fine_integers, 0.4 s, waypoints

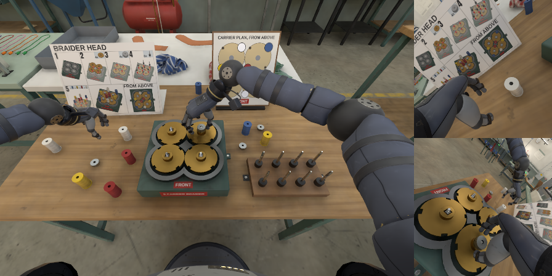R 537 28 108, 1 0 -100, -22 98 0, 43, tips 13 16 124, 23 74 126, 6 74 125, -10 40 66, -22 39 60. L 570 418 61, 0 0 -100, -100 -4 0, 50, tips 15 -14 124, 24 -79 126, 6 -79 125, -10 -40 66, -21 -39 59. Base. Head 0 52. Camera 125 0 571, 62 0 -78, 0 -100 0
53654,2783,10751,-3394,31168,-21,4348,1321,1598,12435,2344,7450,12585,610,7443,12542,-1007,4024,6608,-2167,3867,5971,56964,41809,6142,22638,-21775,26,5009,1456,-1420,12430,2366,-7924,12567,648,-7934,12531,-1008,-4011,6616,-2094,-3882,5934,0,0,0,0,9021

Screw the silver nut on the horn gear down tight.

53845,1949,10689,-3393,31185,-25,4037,1498,1874,12428,2348,7537,12600,603,7371,12559,-1014,4028,6577,-2143,3864,5977,56986,41847,6114,22639,-21772,25,4997,1457,-1403,12429,2334,-8015,12567,641,-8019,12525,-1018,-4007,6597,-2073,-3875,5961,-16,0,7,7,9023
